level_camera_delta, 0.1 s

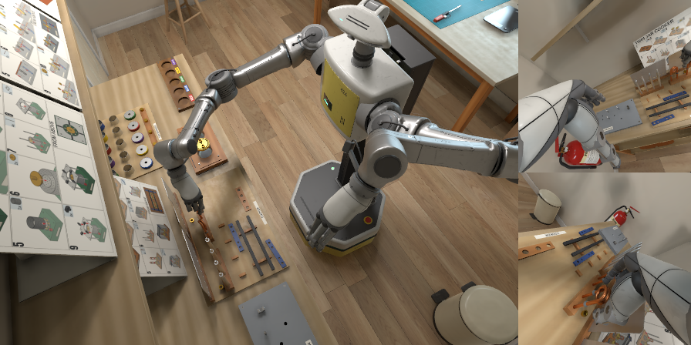R -329 1081 527, -16 98 -13, 62 0 -78, 36, tips 13 15 134, 17 87 136, 6 47 80, -11 44 71. L 110 776 312, 0 100 1, 78 0 63, 104, tips 9 10 133, 25 -112 135, 6 -113 136, -11 -113 131. Base. Camera 2061, -7 85 52, 100 8 0

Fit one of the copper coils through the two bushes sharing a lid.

R500499500500500500499t500502500i500499500m500500500r500500500 L500500500500500500499t500499501i500500500m501501499r500500500 B500500500
